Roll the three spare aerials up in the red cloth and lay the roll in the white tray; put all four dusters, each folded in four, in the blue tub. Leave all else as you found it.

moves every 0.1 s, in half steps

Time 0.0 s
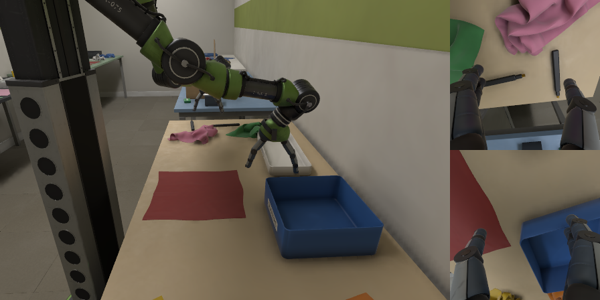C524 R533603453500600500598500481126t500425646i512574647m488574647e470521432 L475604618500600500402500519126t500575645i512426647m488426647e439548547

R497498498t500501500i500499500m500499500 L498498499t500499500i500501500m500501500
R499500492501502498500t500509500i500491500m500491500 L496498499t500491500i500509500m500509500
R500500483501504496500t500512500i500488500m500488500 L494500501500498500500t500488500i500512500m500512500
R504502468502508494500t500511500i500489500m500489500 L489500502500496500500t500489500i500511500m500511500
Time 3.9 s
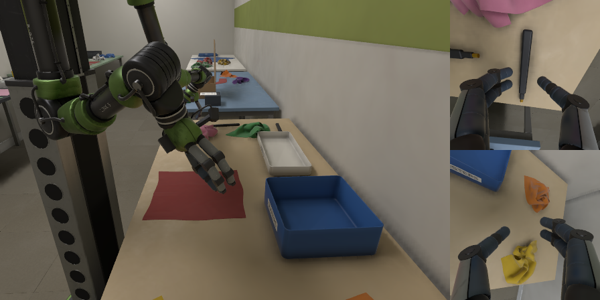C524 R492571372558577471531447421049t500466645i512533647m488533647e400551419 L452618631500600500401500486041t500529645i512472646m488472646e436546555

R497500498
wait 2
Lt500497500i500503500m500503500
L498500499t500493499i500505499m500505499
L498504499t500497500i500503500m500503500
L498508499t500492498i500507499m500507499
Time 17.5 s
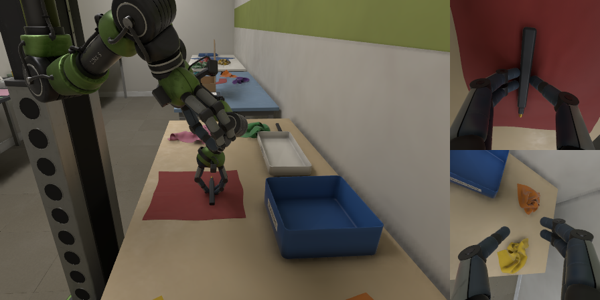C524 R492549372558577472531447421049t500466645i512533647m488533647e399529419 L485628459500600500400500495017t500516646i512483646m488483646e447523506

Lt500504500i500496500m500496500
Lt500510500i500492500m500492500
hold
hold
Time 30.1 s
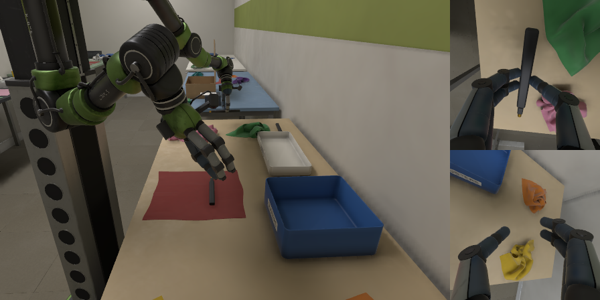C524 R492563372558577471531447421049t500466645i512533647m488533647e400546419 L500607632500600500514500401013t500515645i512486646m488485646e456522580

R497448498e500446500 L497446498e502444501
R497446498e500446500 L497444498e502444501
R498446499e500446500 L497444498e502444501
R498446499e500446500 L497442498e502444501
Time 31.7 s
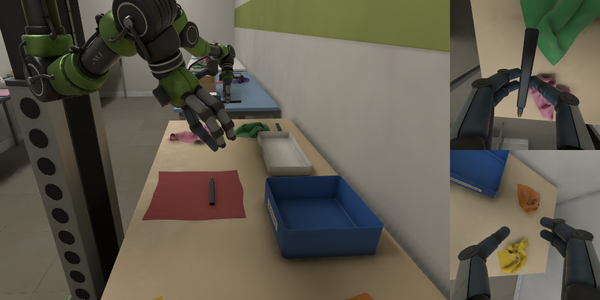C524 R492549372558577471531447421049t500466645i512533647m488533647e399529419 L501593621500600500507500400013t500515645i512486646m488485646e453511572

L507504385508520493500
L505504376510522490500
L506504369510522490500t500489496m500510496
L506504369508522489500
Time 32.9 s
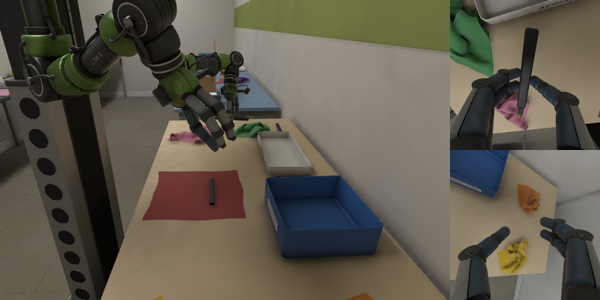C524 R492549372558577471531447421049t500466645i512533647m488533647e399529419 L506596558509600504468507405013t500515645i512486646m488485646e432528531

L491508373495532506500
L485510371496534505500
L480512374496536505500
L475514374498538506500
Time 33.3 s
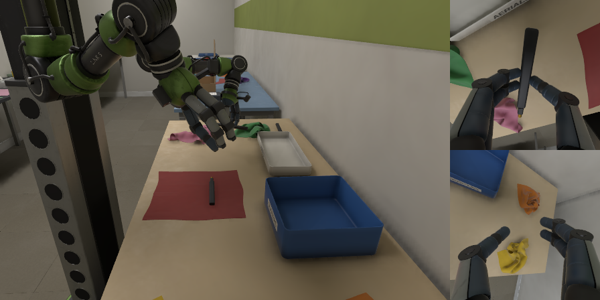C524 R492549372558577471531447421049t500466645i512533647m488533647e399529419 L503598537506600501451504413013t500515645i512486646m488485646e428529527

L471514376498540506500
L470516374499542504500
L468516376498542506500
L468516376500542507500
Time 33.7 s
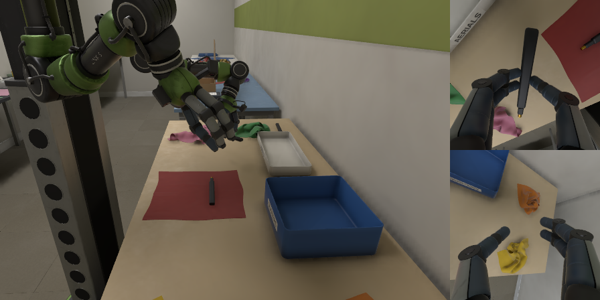C524 R492549372558577471531447421049t500466645i512533647m488533647e399529419 L499601517502600501432502427013t500515645i512486646m488485646e425529526

L468516376500542507500
L470514374499542504500
L470514374499542502500
L470514374497540500500
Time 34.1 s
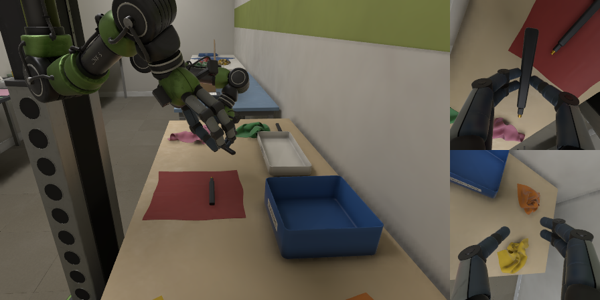C524 R492549372558577471531447421049t500466645i512533647m488533647e399529419 L494604496500600501416501446013t500515645i512486646m488485646e426529525

L467516375497540500500
L468518376497542500500
L469522379497542500500
L471528383497544500500
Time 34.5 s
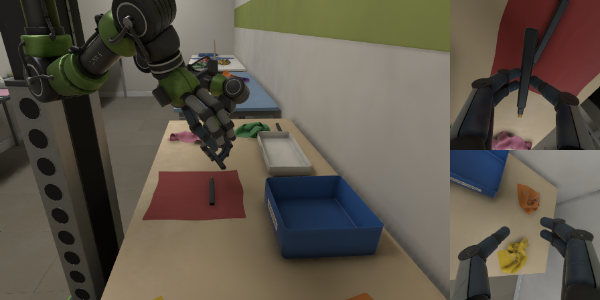C524 R492549372558577471531447421049t500466645i512533647m488533647e399529419 L489607475500600501406500467013t500515645i512486646m488485646e431528522

L476538399497540500500
L480546420499538502500
L483552442499532502500
L487552460500526500500
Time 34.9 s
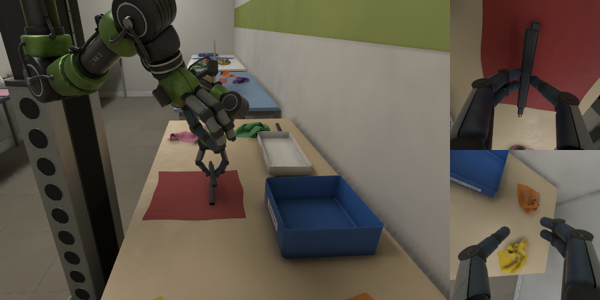C524 R492549372558577472531447421049t500466645i512533647m488533647e399529419 L486615462499600501401500487013t500515645i512486646m488485646e439527514

L491546476498520499500
L494536485498516499500
hold
L497510498
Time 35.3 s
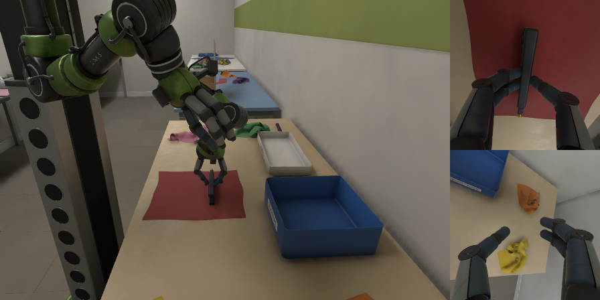C524 R492549372558577472531447421049t500466645i512533647m488533647e399529419 L485621459500600500400500496013t500515645i512486646m488485646e443525509

hold
hold
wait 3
L502500501
L502502501
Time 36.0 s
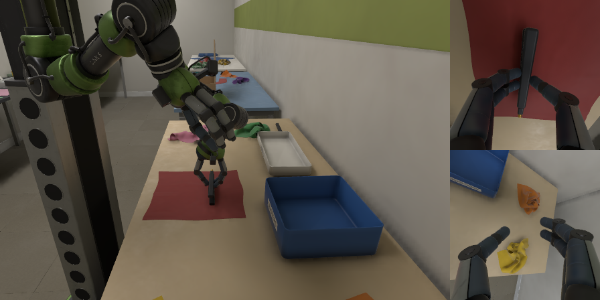C524 R492549372558577472531447421049t500466645i512533647m488533647e399529419 L485621459500600500400500496013t500515645i512486646m488485646e443525509

hold
L499504502
L499506502
L499506502
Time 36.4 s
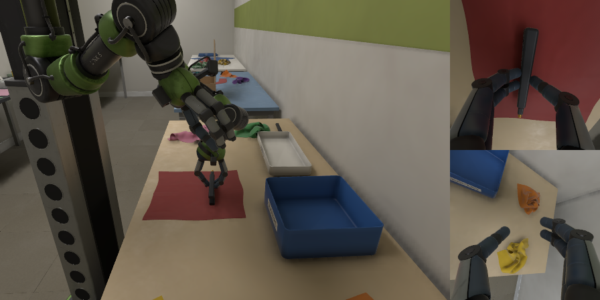C524 R492549372558577472531447421049t500466645i512533647m488533647e399529419 L485622459500600500400500496013t500515645i512486646m488485646e444525508

L499506502500498500500
L499506502
L499506502
L499506502
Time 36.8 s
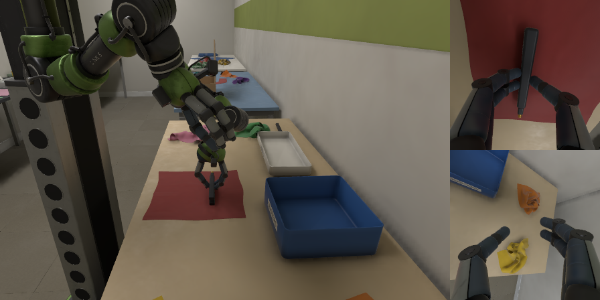C524 R492549372558577472531447421049t500466645i512533647m488533647e399529419 L485623459500600500400500495013t500515645i512486646m488485646e445525508

L499508502
L499508502
L500506500
L500506500
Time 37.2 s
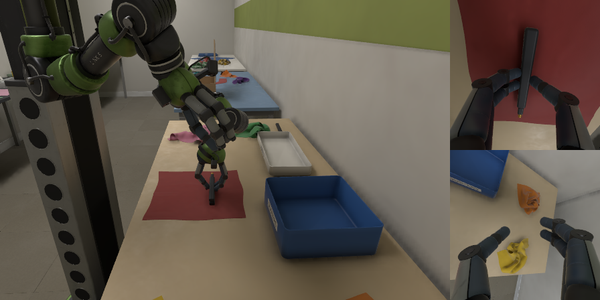C524 R492549372558577472531447421049t500466645i512533647m488533647e399529419 L485624459500600500400500495013t500515645i512486646m488485646e446524507

hold
L499504502
L499504502
hold
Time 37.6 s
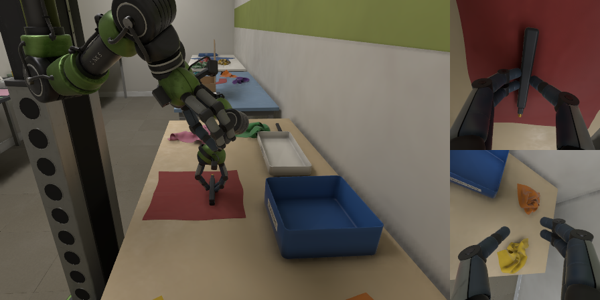C524 R492549372558577472531447421049t500466645i512533647m488533647e399529419 L486625459500600500400500495013t500515645i512486646m488485646e446524507

hold
hold
L499498502
hold
hold
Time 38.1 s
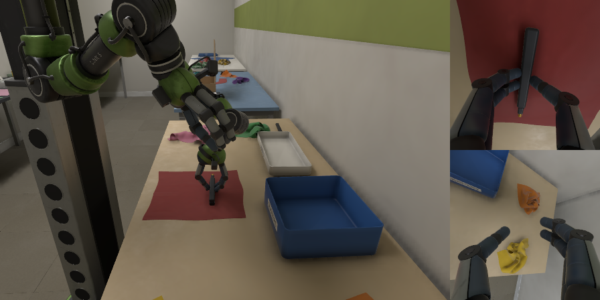C524 R492549372558577472531447421049t500466645i512533647m488533647e399529419 L486625459500600500400500495013t500515645i512486646m488485646e446524507

hold
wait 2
L496500502t500495498i500506498m500505498
Lt500500499i500501500m500501500
Lt500501500i500498500m500498500
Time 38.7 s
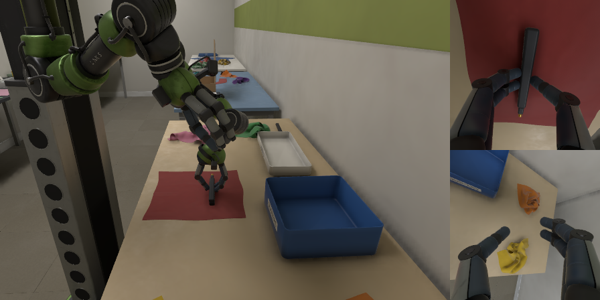C524 R492549372558577472531447421049t500466645i512533647m488533647e399529419 L485625459500600500400500495015t500517645i512486646m488485646e446524507

Lt500502500i500497500m500497500
Lt500503500i500496500m500496500
Lt500508500i500491500m500492500
Lt500509500i500491500
Lm500494500
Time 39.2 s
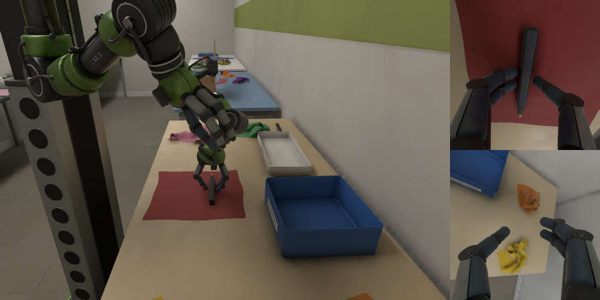C524 R492549372558577472531447421049t500466645i512533647m488533647e399529419 L485625459500600500400500495029t500524645i512478647m488478646e446524507

hold
hold
hold
hold
L499486502500496500500
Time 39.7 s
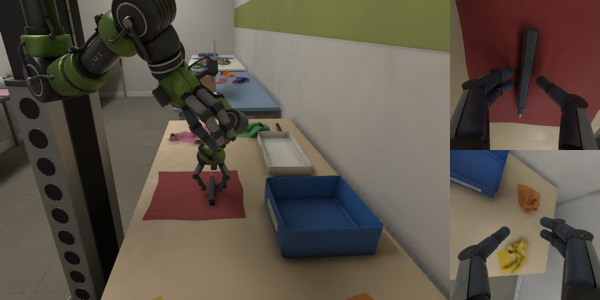C524 R492549372558577472531447421049t500466645i512533647m488533647e399529419 L485625459500600500400500495036t500527645i512474646m488475646e446524507

L500472503500492500500
L501452506500486500500
L501438508500480500500
L504424518500474500500
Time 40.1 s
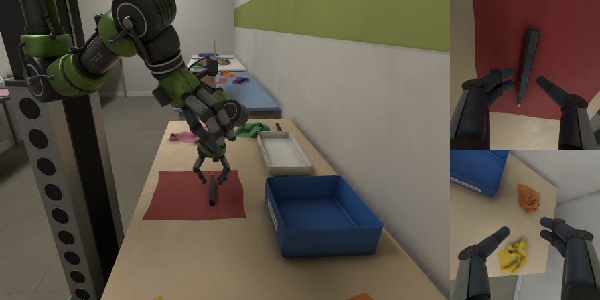C524 R492549372558577472531447421049t500466645i512533647m488533647e399529419 L486617460500600500401500487036t500527645i512474646m488475646e442526510

L510416527500466500500
L517418543500460500500
L524428558500456500500
L530442573500454500500
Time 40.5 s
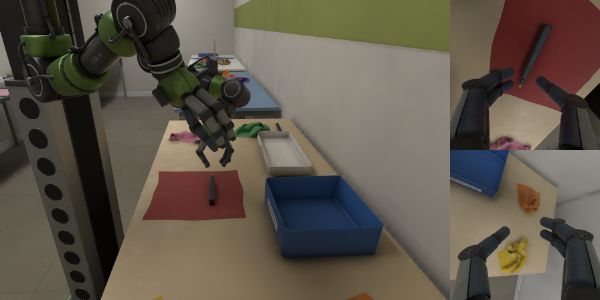C524 R492549372558577472531447421049t500466645i512533647m488533647e399529419 L489605467500600500406500465036t500527645i512474646m488475646e436528517

L533454585500454500500
L537464590500454500500
L537468593500454500500
L539470594501454498500
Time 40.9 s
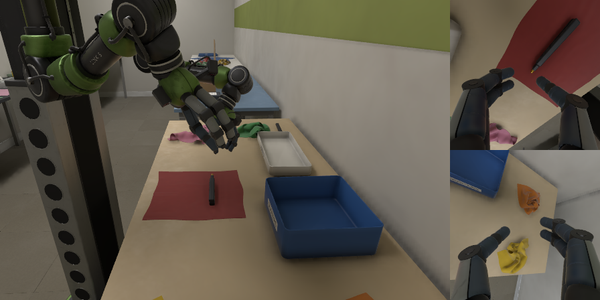C524 R492549372558577472531447421049t500466645i512533647m488533647e399529419 L495599482499600499419499442036t500527645i512474646m488475646e431529523

L539470594501454498500
L539472597501454498500
L539472597502454501500
L541472596502454501500
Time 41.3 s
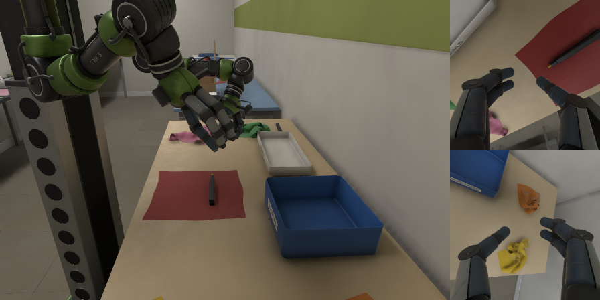C524 R492549372558577472531447421049t500466645i512533647m488533647e399529419 L502594497500600499437499422036t500527645i512474646m488475646e428529525

L539470594501454498500
L539470594501454498500
L539470594501454498500
L541470596503454500500
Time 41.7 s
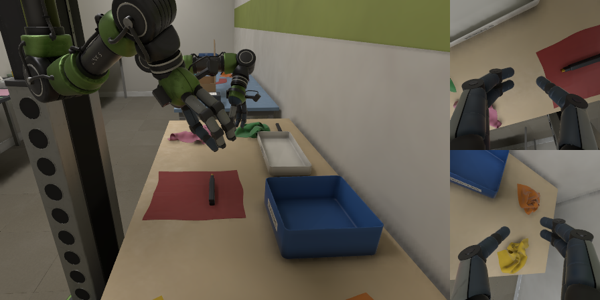C524 R492549372558577472531447421049t500466645i512533647m488533647e399529419 L509589513500600499459499409036t500527645i512474646m488475646e430529526

L541472596502454501500
L539472594502454501500
L539472594500454500500
L539472594501454498500
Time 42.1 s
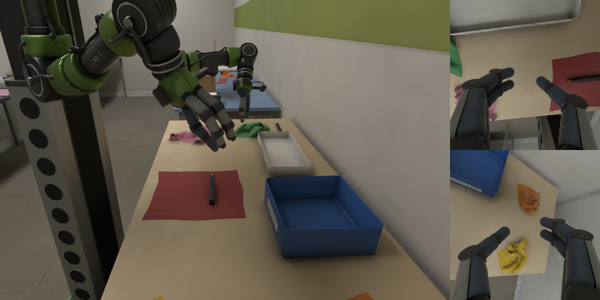C524 R492549372558577472531447421049t500466645i512533647m488533647e399529419 L516585528499600499485499401036t500527645i512474646m488475646e434528528

L541472596501454498500
L542470594501454498500
L543472593500454500500
L544472591502454501500
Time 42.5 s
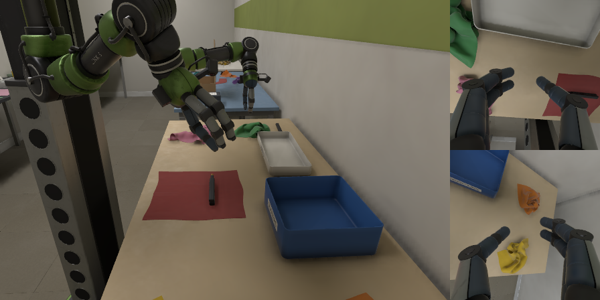C524 R492549372558577472531447421049t500466645i512533647m488533647e399529419 L523580544500600499511499401036t500527645i512474646m488475646e439527531

L545474589502454501500
L547474588503454500500
L551474586501454498500
L551476586501454498500
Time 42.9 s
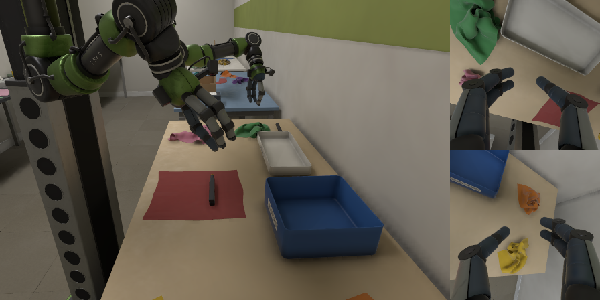C524 R492549372558577472531447421049t500466645i512533647m488533647e399529419 L531576558499600500537500407036t500527645i512474646m488475646e446525537

L552476584501454498500
L552476584501454498500
L552476584501454498500
L552476584500454500500
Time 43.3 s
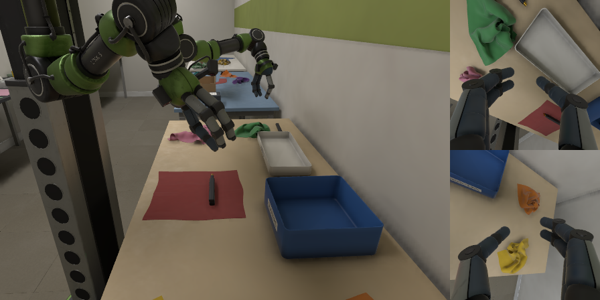C524 R492549372558577472531447421049t500466645i512533647m488533647e399529419 L540573572500600500560500420036t500527645i512474646m488475646e454522543

L550476583500454500500
L552476584501454498500
L553476583503454500500
L552474584503454500500
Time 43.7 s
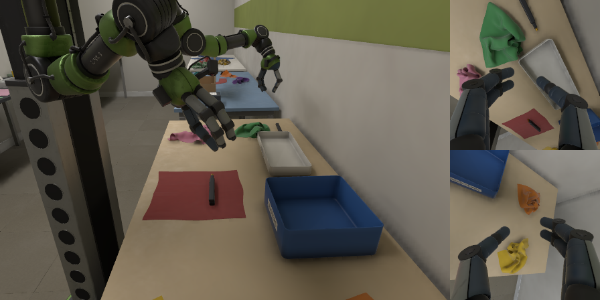C524 R492549372558577472531447421049t500466645i512533647m488533647e399529419 L549569586499600500579500438036t500527645i512474646m488475646e462517550

L551474581501454498500
L551474581501454498500
L551476581501454498500
L552476584501454498500
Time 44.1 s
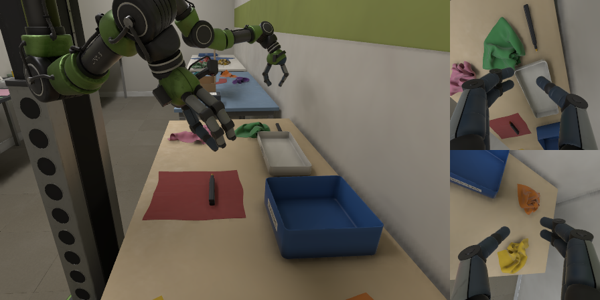C524 R492549372558577471531447421049t500466645i512533647m488533647e399529419 L558566600499600500592500461036t500527645i512474646m488475646e470510557

L550476583501454498500
L548476576501458498500
L542478567501462498500
L535480556503468500500
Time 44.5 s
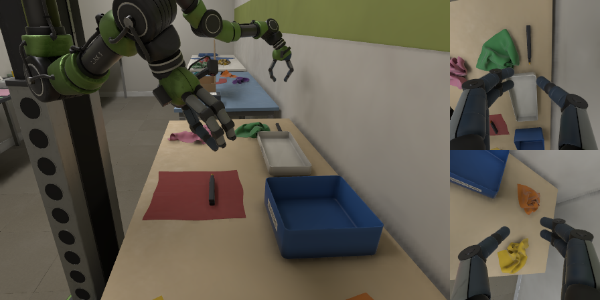C524 R492549372558577471531447421049t500466645i512533647m488533647e399529419 L566563613500600499599500484036t500527645i512474646m488475646e478501565

L529482547503472500500
L521486536501478498500
L515488526500484500500
L508492516
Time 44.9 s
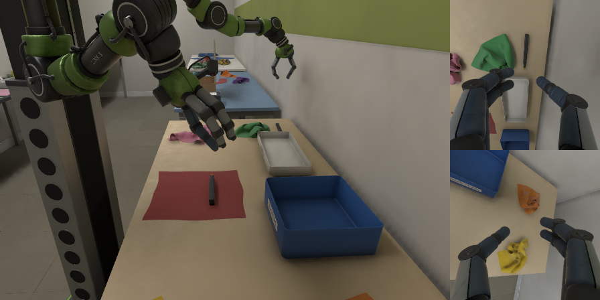C524 R492549372558577471531447421049t500466645i512533647m488533647e399529419 L570561619500600500600500496036t500527645i512474646m488475646e483493569

hold
hold
hold
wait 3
L495496496
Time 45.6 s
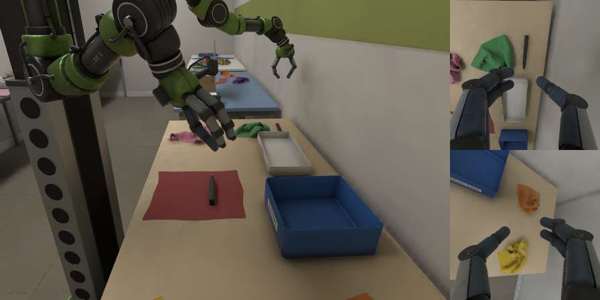C524 R492549372558577471531447421049t500466645i512533647m488533647e399529419 L571561620500600500600500497036t500527645i512474646m488475646e484492570

L495496494
hold
hold
L497496498
hold
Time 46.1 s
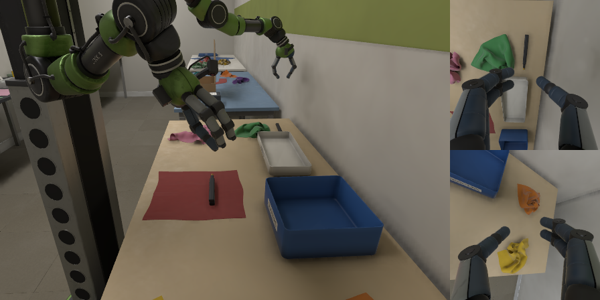C524 R492549372558577471531447421049t500466645i512533647m488533647e399529419 L571560619499600500600501497036t500527645i512474646m488475646e483492569

hold
L498498499
R497508498e501508498 L497504498e500506500
R497518498e501518498 L497514498e500518500
R497530498e501532498 L497528498e500532500
R498540499e501544498 L497540498e502542501
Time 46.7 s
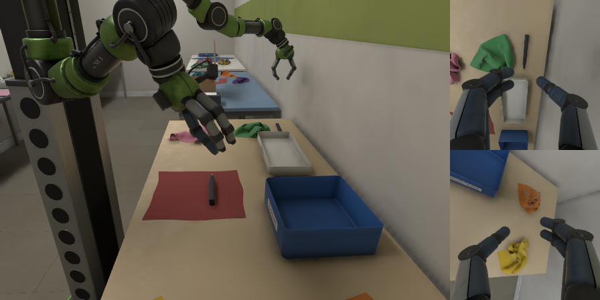C524 R492551372558577471531447421049t500466645i512533647m488533647e399531419 L570563619500600500600500497036t500527645i512474646m488475646e483495569

R498552499e501550498 L498550499e502548501
R498562499e499554502 L498560499e502550501
R497566498e499556502 L498564499e503550502
R497566498e499556502 L496562499e502552501
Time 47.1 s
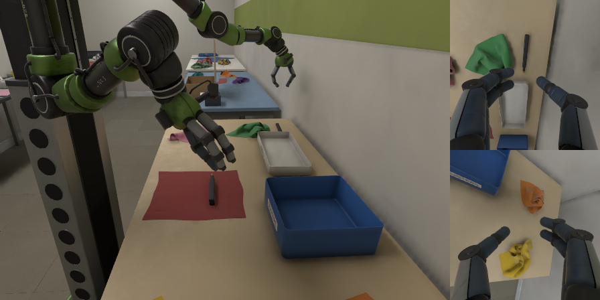C524 R492561372558577471531447421049t500466645i512533647m488533647e399540420 L571573619500600500600500497036t500527645i512474646m488475646e484503570

R497560498e500556500 L496558499e502554501
R497558498e501556498 L497554498e500554500
R498556499e501556498 L497554498e502554501
R498554499e501556498 L497552498e501554498
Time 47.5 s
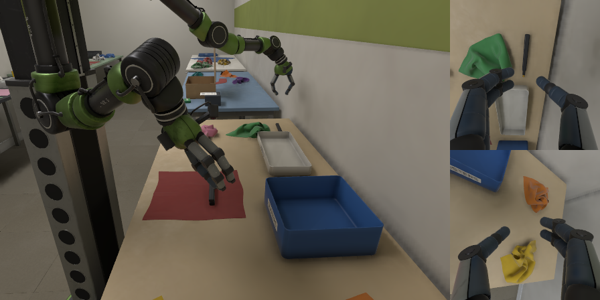C524 R492571372558576471531447421049t500466645i512533647m488533647e399549420 L570583619500600500600500497036t500527645i512474646m488475646e484512570

R498554499e501556498 L498552499e502554501
R497556498e501556498 L498554499e502556501
R496558499e501558498 L498556499e502556501
R496558499e501558498 L497556498e500558500
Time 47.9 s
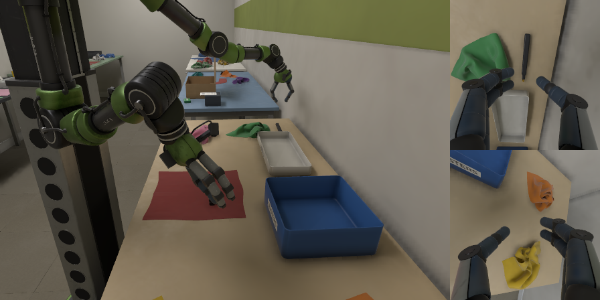C524 R492580372558577471531447421049t500466645i512533647m488533647e399558420 L571592619500600500600500497036t500527645i512474646m488475646e484522570

R498558499e501558498 L497554498e500558500
R498558499e501556498 L497554498e500556500
R498556499e501556498 L497554498e502554501
R498554499e501556498 L498552499e502554501
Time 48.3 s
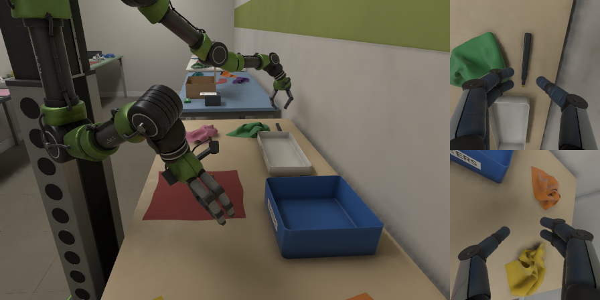C524 R492590372558577471531447421049t500466645i512533647m488533647e399568420 L570602619500600500600500497036t500527645i512474646m488475646e484531570

R498556499e501556498 L498552499e502556501
R497556498e501558498 L498552499e500556500
R497556498e501558498 L497554498e500556500
R497554498e501556498 L497554498e500556500
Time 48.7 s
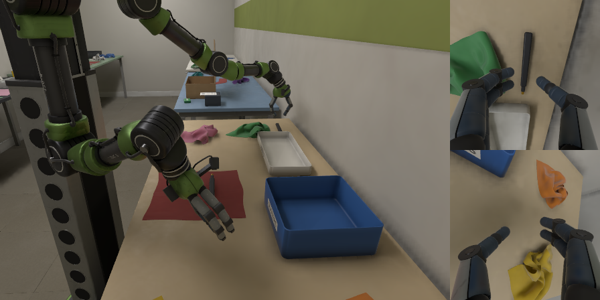C524 R492599372558577471531447421049t500466645i512533647m488533647e399577420 L570611619500600500600500497036t500527645i512474646m488475646e484541570

R498554499e501556498 L497552498e500554500
R498550499e504556498 L498548499e500554500
R498544499e505556496 L498540499e498558499
R498532499e505544496 L498530499e498546499
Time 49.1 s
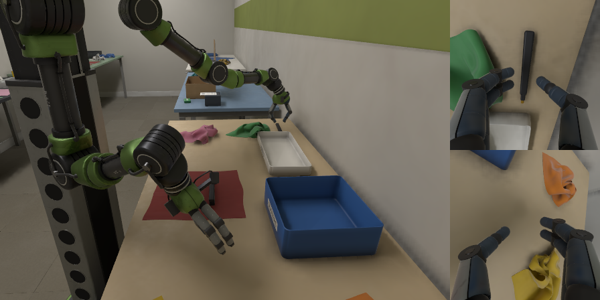C524 R492608372558577471531447421049t500466645i512533647m488533647e399587420 L570619619500600500600500497036t500527645i512474646m488475646e484550570

R498518499
L498506499
hold
hold
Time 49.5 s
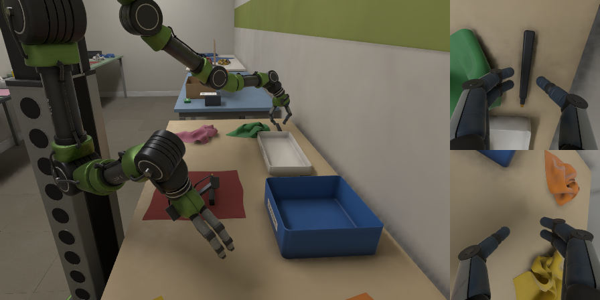C524 R492610372558576471531447421049t500466645i512533647m488533647e399590419 L571622619499600500600501497036t500527645i512474646m488475646e484553570

hold
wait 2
L497500498
L497504498
L497508498
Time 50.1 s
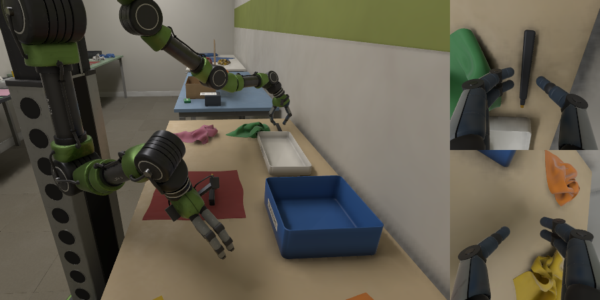C524 R492610372558577471531447421049t500466645i512533647m488533647e399590419 L570622619499600500600501497036t500527645i512474646m488475646e484553570

L498510499
L498512499
L498512499
L498512496
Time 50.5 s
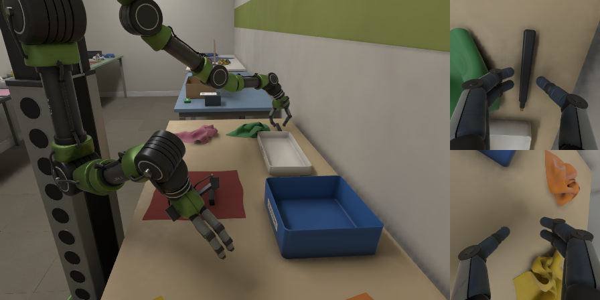C524 R492610372558577471531447421049t500466645i512533647m488533647e399590419 L571625619499600500600501497036t500527645i512474646m488475646e484553570

L498512496
L500512497
L498512499
L498510499
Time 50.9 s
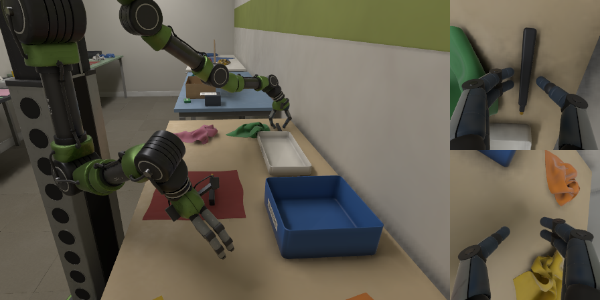C524 R492610372558577471531447421049t500466645i512533647m488533647e399590419 L571627619499600500600501497036t500527645i512474646m488475646e485552570

L498506499
hold
L497500498
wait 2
Lt500496500i500505500m500504500
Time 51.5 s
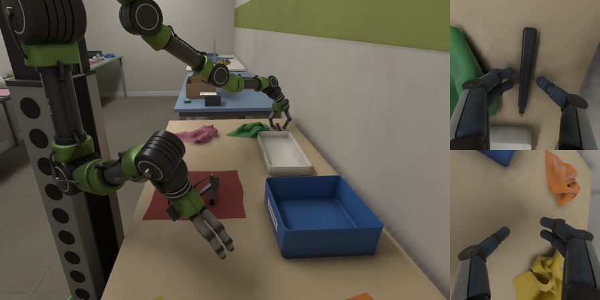C524 R492610372558577471531447421049t500466645i512533647m488533647e399590419 L571628619500600500600500497036t500527645i512474646m488475646e485551570

hold
Lt500496500
Lt500496500i500505500m500504500
Lt500496500i500505500
